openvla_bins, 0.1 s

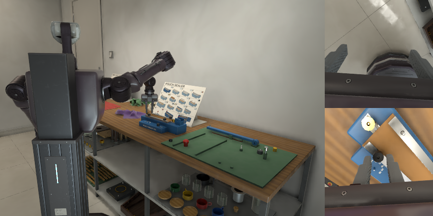R -91 23 1504, -2 97 23, 99 0 11, 26. L -650 217 1564, -2 97 23, 100 0 7, 110. Base. Camera 1237, 2 -97 -23

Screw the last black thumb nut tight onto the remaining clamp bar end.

131 124 119 128 120 126 61 128 128 128 128 128 128 255 128 128 128
